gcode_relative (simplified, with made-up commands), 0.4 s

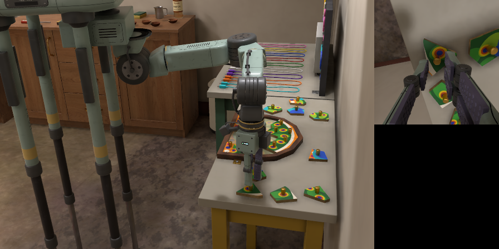R 567 -407 56, 0 0 -100, 45 89 0, 24. Base. Camera 447 -1404 707, -4 90 -44, 100 2 -5

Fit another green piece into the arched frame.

G91 G1 X-0.3 Y-0.7 Z-10.9
